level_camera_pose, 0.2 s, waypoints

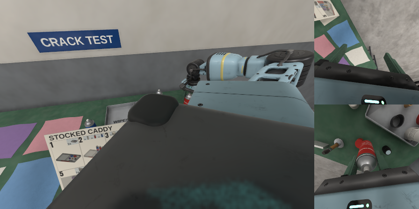R 192 457 561, 0 100 0, -80 0 60, 49. L -575 182 -97, 0 100 0, -46 0 -89, 110. Base. Head -63 41. Camera 646, 0 66 75, 100 0 0
R548614390500600500420500560049 L356546226500600500454500411110 B500500500 E500500

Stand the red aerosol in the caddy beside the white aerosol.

R536614394500600501420499559039 E501500
